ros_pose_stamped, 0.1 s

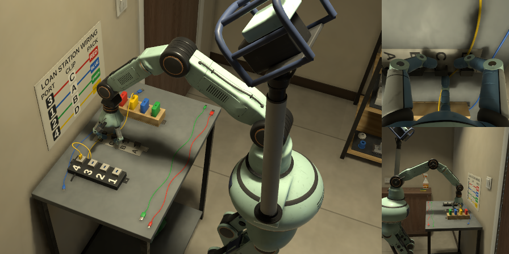R 579 2 10, -1 7 -100, 86 -51 -4, 36, tips 0 -26 133, 23 13 132, -23 13 133. Base. Camera -127 1180 1435, 22 -67 -70, -93 -36 5
pose: {position: {x: 0.5791, y: 0.0017, z: 0.0099}, orientation: {x: -0.869, y: -0.494, z: -0.015, w: 0.032}}
gripper: {position: 0.0364}
thumb: {thumb_x: 0.0000, thumb_y: -0.0261, thumb_z: 0.1325}
index: {index_x: 0.0228, index_y: 0.0131, index_z: 0.1323}
middle: {middle_x: -0.0226, middle_y: 0.0134, middle_z: 0.1329}
base: {forward: 0.0000, left: 0.0000, turn_left: 0.000}

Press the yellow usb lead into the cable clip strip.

pose: {position: {x: 0.5790, y: 0.0020, z: 0.0077}, orientation: {x: -0.869, y: -0.494, z: -0.016, w: 0.031}}
gripper: {position: 0.0366}
thumb: {thumb_x: 0.0000, thumb_y: -0.0260, thumb_z: 0.1325}
index: {index_x: 0.0227, index_y: 0.0131, index_z: 0.1322}
middle: {middle_x: -0.0225, middle_y: 0.0134, middle_z: 0.1329}
base: {forward: 0.0000, left: 0.0001, turn_left: 0.000}
